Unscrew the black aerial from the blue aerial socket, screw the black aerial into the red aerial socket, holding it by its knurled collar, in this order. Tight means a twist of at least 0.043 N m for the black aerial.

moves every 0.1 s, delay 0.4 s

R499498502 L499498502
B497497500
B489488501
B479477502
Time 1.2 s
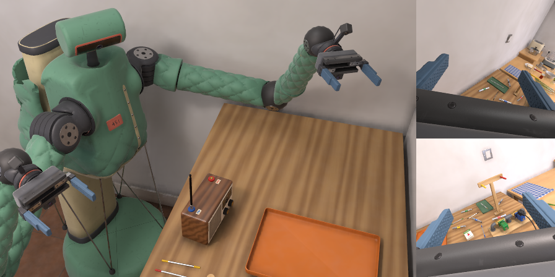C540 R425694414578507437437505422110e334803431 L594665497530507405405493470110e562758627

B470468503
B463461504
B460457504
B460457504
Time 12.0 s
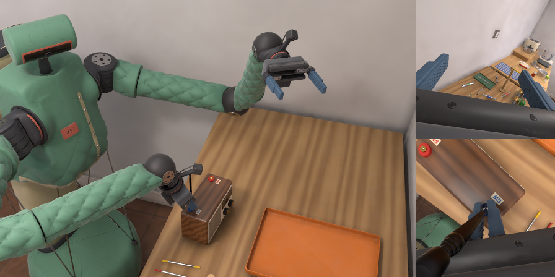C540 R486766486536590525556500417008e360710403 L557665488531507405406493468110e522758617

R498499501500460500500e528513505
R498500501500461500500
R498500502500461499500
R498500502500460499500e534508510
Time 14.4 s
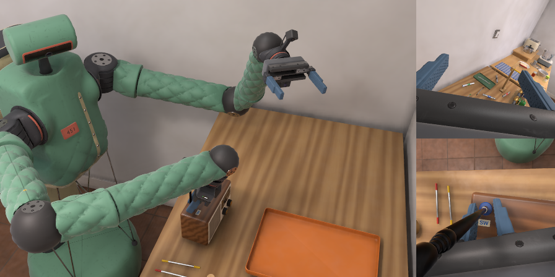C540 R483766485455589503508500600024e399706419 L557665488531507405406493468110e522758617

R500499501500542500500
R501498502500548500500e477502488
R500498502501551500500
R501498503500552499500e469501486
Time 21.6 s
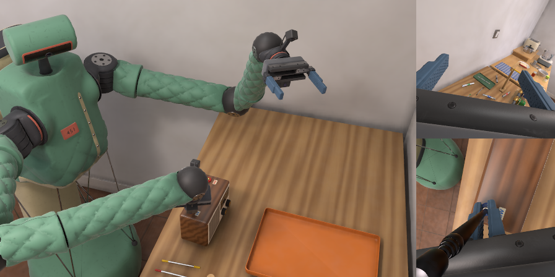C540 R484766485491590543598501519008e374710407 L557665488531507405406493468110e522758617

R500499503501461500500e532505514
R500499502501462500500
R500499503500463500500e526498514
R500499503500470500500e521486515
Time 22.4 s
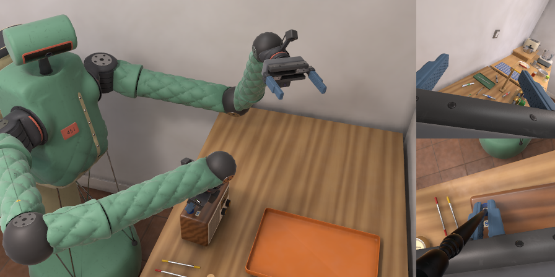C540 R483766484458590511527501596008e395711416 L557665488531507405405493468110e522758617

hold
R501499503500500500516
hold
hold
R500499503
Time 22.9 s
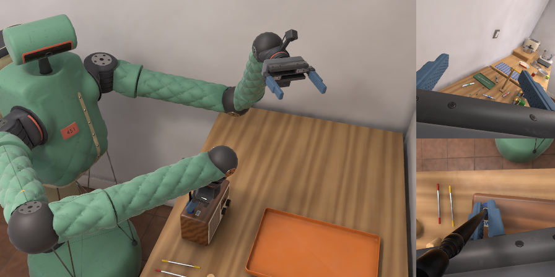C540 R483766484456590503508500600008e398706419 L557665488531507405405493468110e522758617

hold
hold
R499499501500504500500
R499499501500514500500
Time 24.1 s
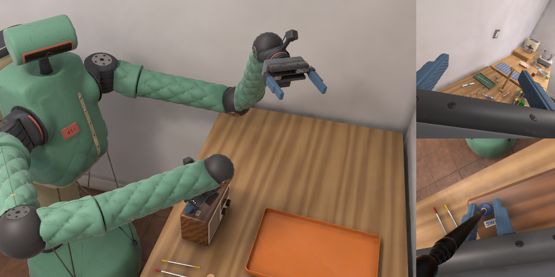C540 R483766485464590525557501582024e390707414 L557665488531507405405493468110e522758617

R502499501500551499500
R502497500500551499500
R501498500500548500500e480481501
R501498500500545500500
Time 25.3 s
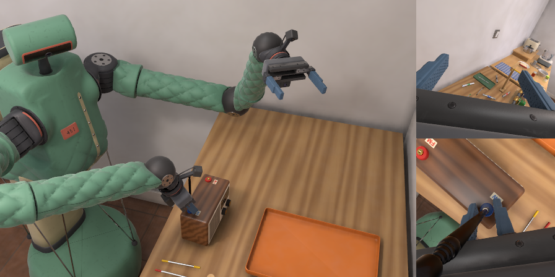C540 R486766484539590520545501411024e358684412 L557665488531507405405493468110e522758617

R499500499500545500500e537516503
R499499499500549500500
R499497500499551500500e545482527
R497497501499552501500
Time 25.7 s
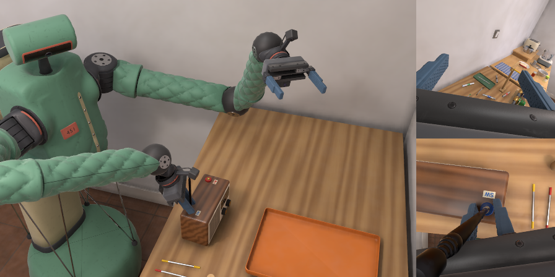C540 R485766484544590496490500401024e363675417 L557665488531507405405493468110e522758617

R497498500499551501500e543485529
R497499499500552500500
R497499500500548500500e535493524
R497499501500537500500
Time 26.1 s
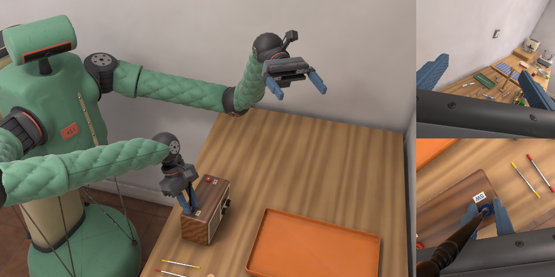C540 R485766482531590470430501429024e377675422 L557665487531507405406493468110e522758617

R498498501500524500500
R498498500500512500500
hold
hold
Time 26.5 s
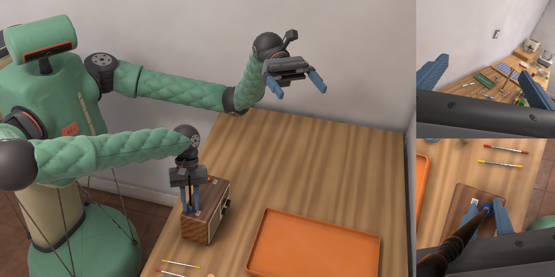C540 R484766482503590457400500493024e391669432 L557665488531507405406493468110e522758617

hold
R499499501500500500475
R499498501
hold
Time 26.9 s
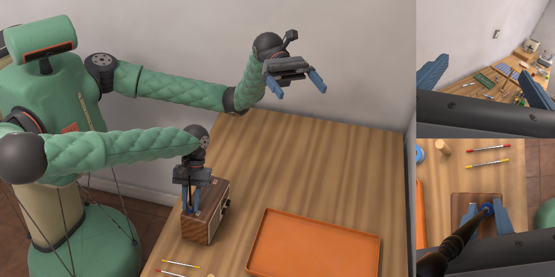C540 R484766482493590457401500516024e394668435 L557665488531507405406493468110e522758617

R499498500500498500500
R499498500500491500500
R500498500500482500500
R500498500500473500500
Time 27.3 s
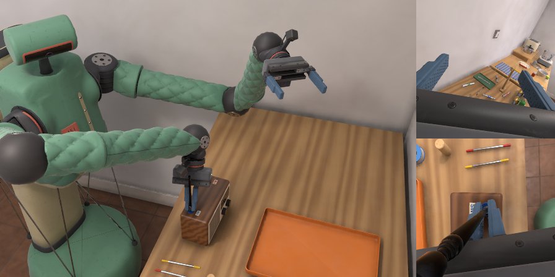C540 R484766482493590457401500516009e394669435 L557665488531507405406493468110e522758617

R500498500500465500500e486508486
R500498501500462500500
R501498501500461500500
R501498501499461500500e478517479
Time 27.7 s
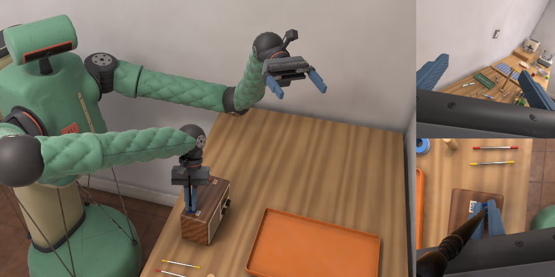C540 R484766482501590456400500498008e392669434 L557665488531507405405493468110e522758617

R500498501499461500500
R500498502500461500500e475519479
R500498502500461500500
R500498502500461500500
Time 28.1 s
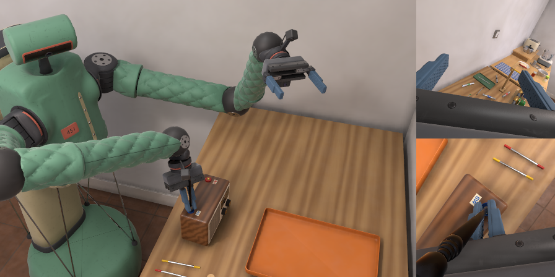C540 R485766483523590463415500447008e383672426 L557665488531507405405493468110e522758617

R500498502500461500500e478524482
R499498502499461500500
R499498503499461500500
R499498503500461500500e488525486
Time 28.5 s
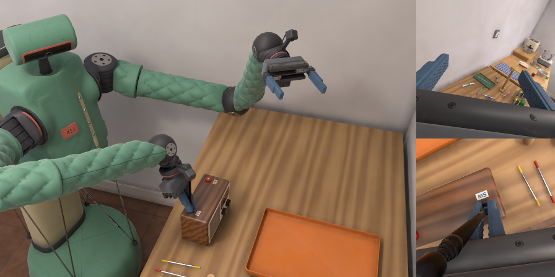C540 R485766483540590481457500410008e371679418 L557665488531507405405493468110e522758617

R499498503500462500500
R499498502500461500500
R499498502500461499500e502527491
R499498502500461499500
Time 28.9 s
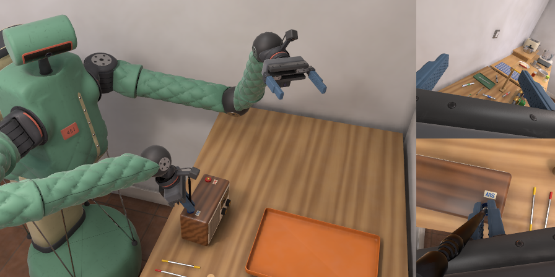C540 R485766484543590505511500401008e361689411 L557665488531507405406493468110e522758617

R499498502500461500500
R499498502500461500500e519521498
R499498502500461499500
R499498502500461499500
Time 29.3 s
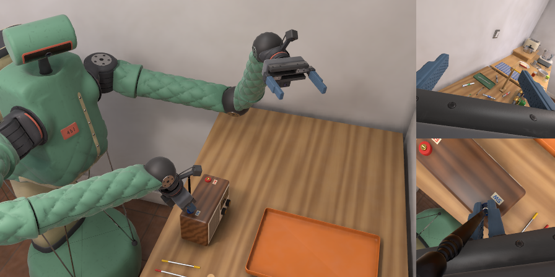C540 R485766485534590527562500422008e358698406 L557665488531507405406493468110e522758617

R498498502500462500500
R498498502500460500500e535512507
R499498502500461500500
R499498502500461499500
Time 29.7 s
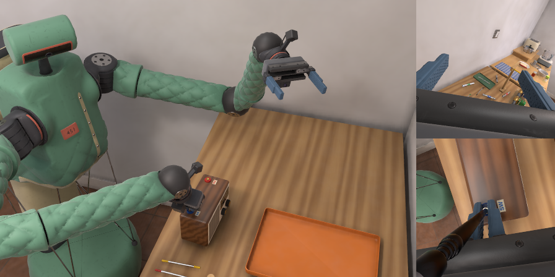C540 R484766485515590542594500466008e362706405 L557665488531507405406493468110e522758617

R499499503500461499500e536508511
R498498503500461500500
R499498503500461500500
R499499502500461500500e536507514
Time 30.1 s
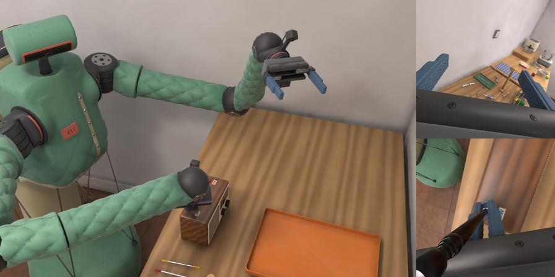C540 R483766484490590543598500522008e373710406 L557665488531507405406493468110e522758617

R499499502500461499500
R499499502500460499500e530502514
R500499502500462500500
R500499503500469500500e523489515
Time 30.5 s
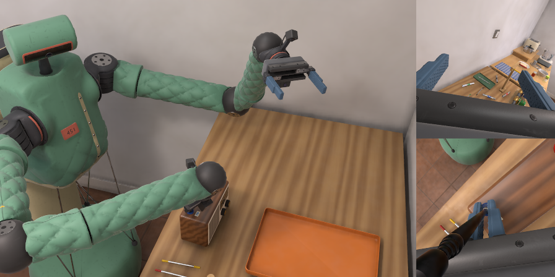C540 R483766484469590531572500570008e385712410 L557665488531507405406493468110e522758617

R500499503501477500500e516484513
R500499503500487500500
R500499503500495500500
hold
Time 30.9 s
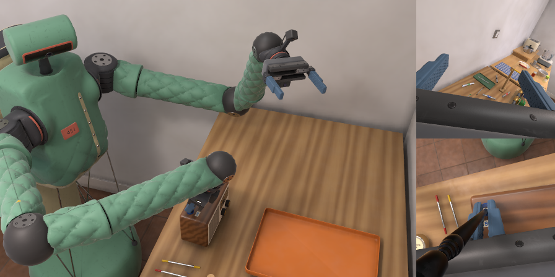C540 R482766483457590510524500597008e395712415 L557665488531507405406493468110e522758617

hold
R501499503500500500516
hold
hold
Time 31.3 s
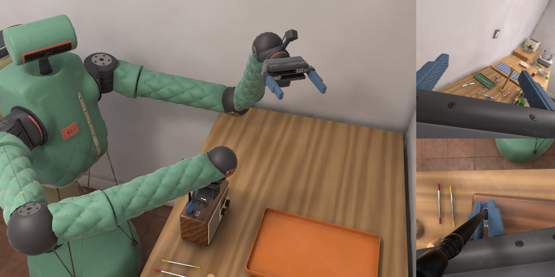C540 R482766483456590503508500600008e397707418 L557665488531507405405493468110e522758617

R499498501
R498498501500506499500
R499498501500517499500
R499498502500530500500e491504494
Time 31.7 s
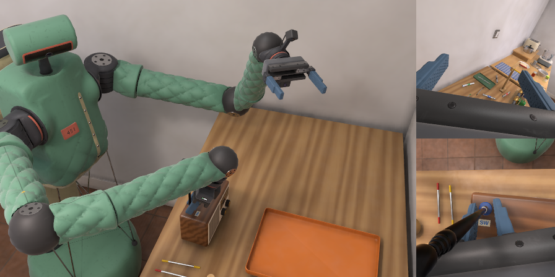C540 R483766484456590503507500600024e398707418 L557665488531507405406493468110e522758617

R500498502500543500500
R500498502500549500500e477502488
R500499502500551500500
R501498502500551500500e469502486
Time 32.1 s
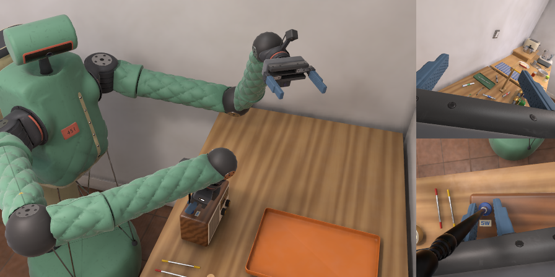C540 R483766484457590510523500597024e396707417 L557665488531507405405493468110e522758617

R502498502500552500500e467500487
R502498502500552499500
R501499501500551499500e468493492
R502499501500551499500
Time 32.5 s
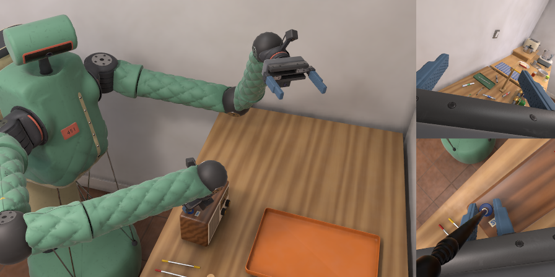C540 R483766485473590535580500560024e385707412 L557665488531507405405493468110e522758617

R502498501500550500500e476484498
R502498500500547500500
R501498500500544500500e487476505
R500499500500543499500
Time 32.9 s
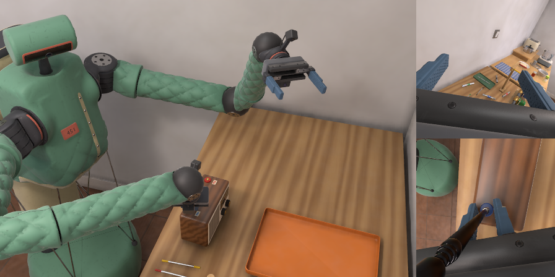C540 R484766485504590543599500490024e369704407 L557665488531507405405493468110e522758617

R501498500500542500500
R501498499500540500500e506468514
R500498499500539500500
R500498500499539500500
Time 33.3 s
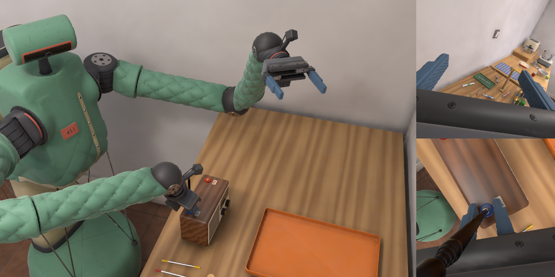C540 R485766484530590532573500431024e359695407 L557665488531507405405493468110e522758617

R499499500499540500500e522484514
R500498499500543500500e527509503
R499499499500544500500e532525496
R499499497500548500500
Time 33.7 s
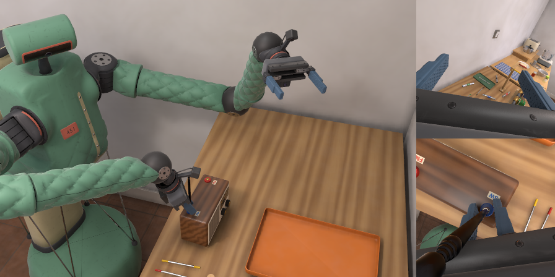C540 R485766484543590511524500403024e358681413 L557665488531507405405493468110e522758617

R498499499500550500500
R498497501500552500500e545482526
R497498501499552501500
R497498500499552501500e543486528
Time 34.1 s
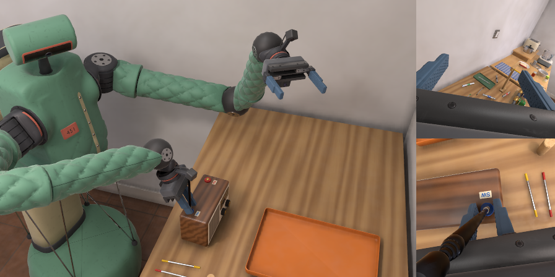C540 R485766483541590484463500407024e366681415 L557665488531507405406493468110e522758617

R497499500500552501500
R497498500500544500500e532495521
R497499501500533500500
R497498501499520500500
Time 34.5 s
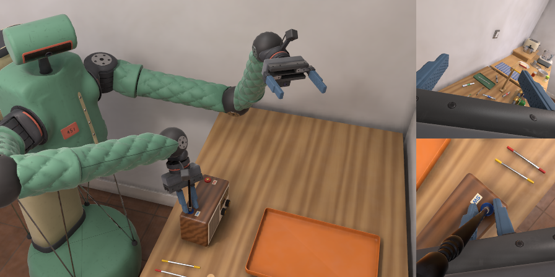C540 R484766482519590461410500456024e381675424 L557665488531507405406493468110e522758617

R498498501500508500500
R499498500500502500500
R499499500
hold
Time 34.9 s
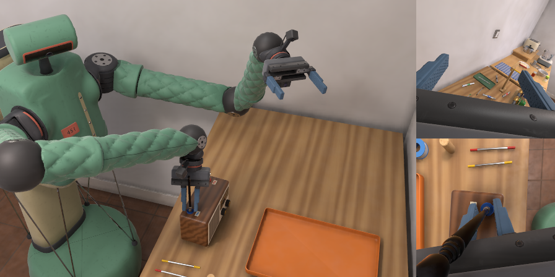C540 R484766482495590457401500512024e392671432 L557665488531507405405493468110e522758617

R499499501500499500475
hold
R499498501500500500500
hold
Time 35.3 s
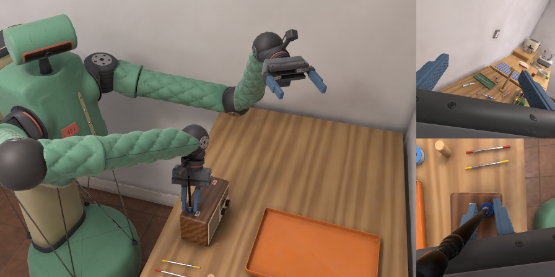C540 R483766482493590457401500515024e394671433 L557665488531507405406493468110e522758617

hold
hold
R500498500500495500500
R500499501500487500500
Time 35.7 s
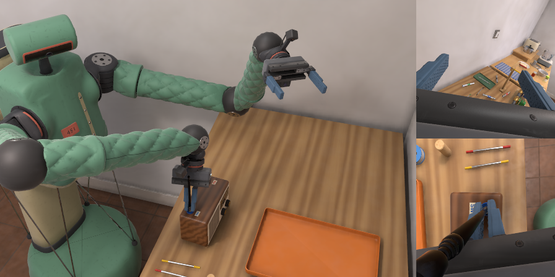C540 R483766482493590457401500515008e394671433 L557665488531507405406493468110e522758617

R500499501500477500500
R501499501500469500500e488508488
R501499501500464500500
R501499501500462500500e480512482
R501499501500460500500
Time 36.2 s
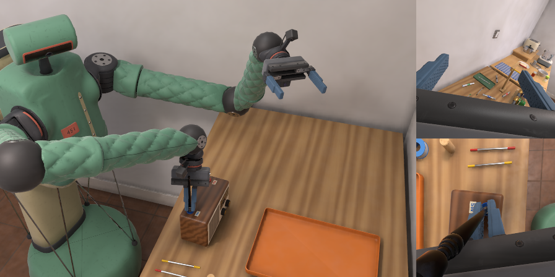C540 R484766482499590456400500503008e393671432 L557665488531507405405493468110e522758617

R501499502500461500500
R501499502500462500500e477519480
R501499502500462500500
R500499502500461500500e476521481
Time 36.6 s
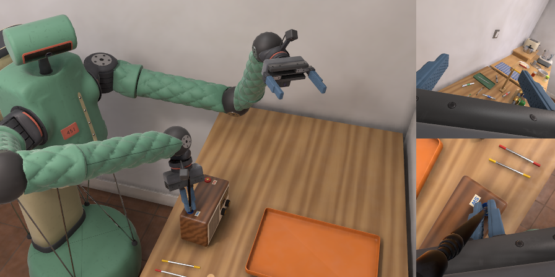C540 R484766482521590461412500453008e384674426 L557665488531507405405493468110e522758617

R500499503500461500500
R500499503500461500500
R500499503500462500500e483523486
R500499503500461500500
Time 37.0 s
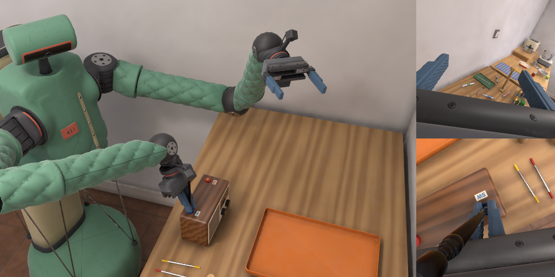C540 R485766483538590478450500413008e373680418 L557665488531507405405493468110e522758617

R499499502500461500500
R499499502500461500500
R499499502499461500500e501523492
R499499502500462500500
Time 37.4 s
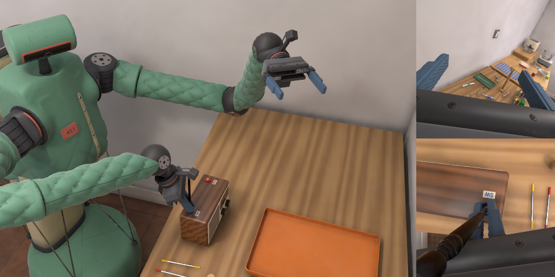C540 R485766483544590502505500400008e362689410 L557665488531507405405493468110e522758617

R499499502500462500500
R499499502500462500500e516521497
R499499502500461499500
R499499502500461499500
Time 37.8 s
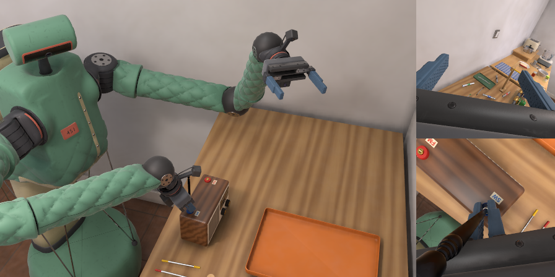C540 R485766484536590525557500418008e357699406 L557665488531507405406493468110e522758617

R499499501500461500500
R499499501499461500500e532514505
R499499502499461500500
R498499502500461500500e535508509
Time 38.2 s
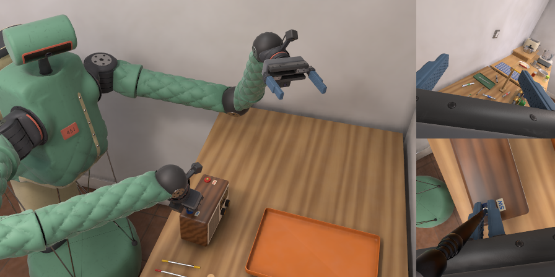C540 R484766484518590541592500460008e361706404 L557665488531507405406493468110e522758617

R499499502500460500500
R499499502500461500500
R499499502500462499500e534506512
R499499503500461499500
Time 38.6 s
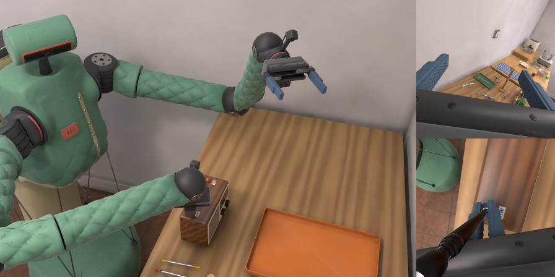C540 R483766484493590543599500515008e371712406 L557665488531507405406493468110e522758617

R499499503500461500500
R499499503500461500500e532504514
R499499502500461500500e528499514
R500499502501465500500e525487516
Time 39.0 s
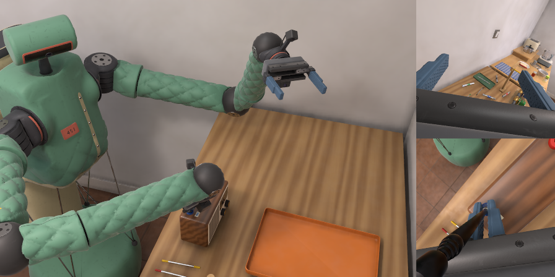C540 R483766484472590533576500565008e383713410 L557665488531507405405493468110e522758617

R500499503501472500500e518487513
R500499503500481500500
hold
hold
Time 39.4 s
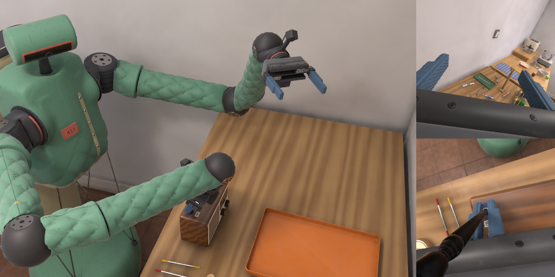C540 R482766483458590513530500595008e393712415 L557665488531507405405493468110e522758617

hold
hold
R501499503500500500516
hold
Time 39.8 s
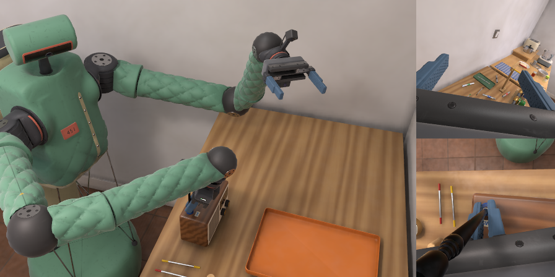C540 R482766483456590503508500600008e397708418 L557665488531507405405493468110e522758617

hold
hold
R498498501500506500500
R498498501500517500500
R499499502500531500500e491504494
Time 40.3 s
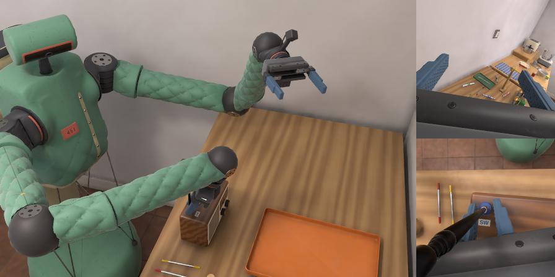C540 R483766484456590503507500600024e398708418 L557665488531507405406493468110e522758617

R500499502500543499500
R500498502500549499500e477503488
R500498502500551500500
R501498503500552500500e470500487
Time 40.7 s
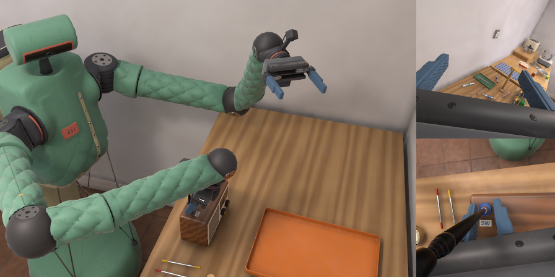C540 R482766484457590510523500597024e396708417 L557665488531507405405493468110e522758617

R502499502501553500500
R502498502500552499500e466496489
R502498501500551499500
R502497501500550499500e471488495
